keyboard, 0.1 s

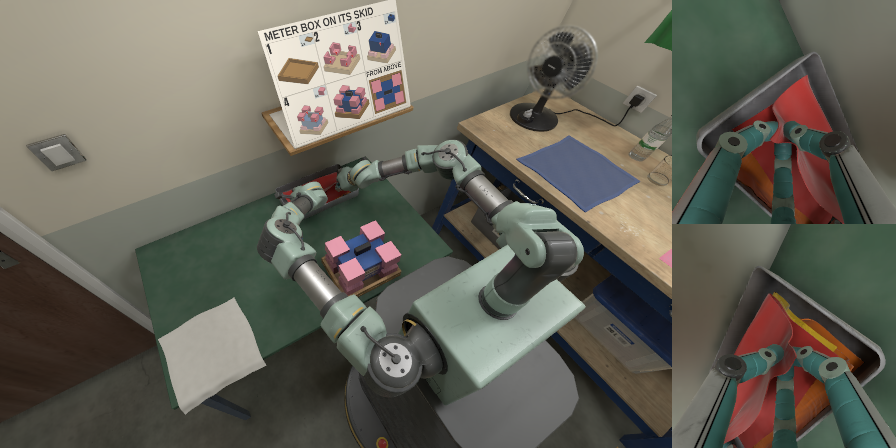R 15 937 893, -33 75 57, 38 66 -65, 0, tips 0 -9 148, 5 5 147, -6 5 148. L -153 936 795, -33 75 57, -38 -66 65, 2, tips 0 8 148, 7 -6 148, -9 -6 148. Base. Camera 993, 0 81 59, 100 0 0

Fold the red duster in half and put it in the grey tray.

R> z20 thumb 0 -3 1 index 3 3 1 middle -3 2 1 L> z18 thumb 0 3 1 index 3 -2 1 middle -3 -3 1
